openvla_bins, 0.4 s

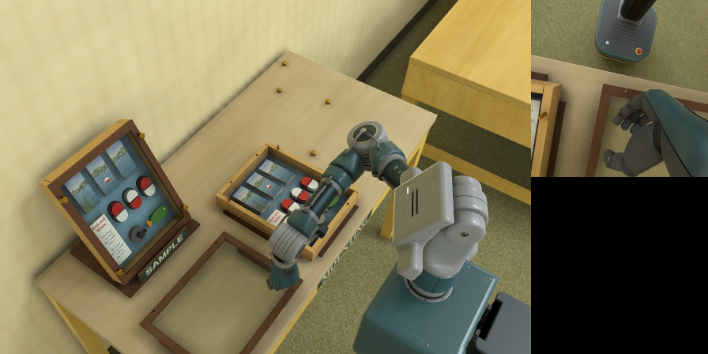R 32 235 1390, -34 -3 94, 34 93 16, 38, tips 15 18 124, 21 71 125, 4 72 125, -12 72 122, -27 74 109. Base. Camera 1326, 0 -63 -77

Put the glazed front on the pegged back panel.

117 195 79 167 65 103 76 128 131 128 128 126 128 128 127 128 128 128 128 128 128 128 128 128 128
